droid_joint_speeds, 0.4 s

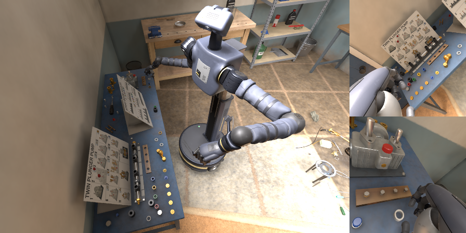R joints -30 24 48 102 27 -57 29, 263 -639 829, 12 4 -99, 50 -87 2, 18, tips 17 24 106, 17 70 108, 6 44 74, -10 40 66, -21 39 60. L joints 111 99 -94 109 104 -71 -19, 420 460 1153, 0 0 -100, -88 48 0, 23, tips 17 -21 106, 16 -73 108, 6 -44 74, -10 -40 66, -21 -39 60. Torso joints 771. Base. Camera 685 697 1860, -29 -57 -77, -87 49 -4

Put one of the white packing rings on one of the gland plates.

[0.08, -0.03, -0.09, -0.15, -0.08, 0.13, -0.02, 0.81, 0.000, 0.000, 0.000, 0.000, 0.000, 0.000, 0.000, 0.000, 0.000, 0.000, 0.000, 0.000, 0.000, 0.000, 0.000, 0.00, 0.01, 0.00, 0.00, 0.00, 0.00, -0.01, 0.76, 0.000, 0.000, 0.000, 0.000, 0.000, 0.000, 0.000, 0.000, 0.000, 0.000, 0.000, 0.000, 0.000, 0.000, 0.000, 0.000, 0.000, 0.000, 0.000]
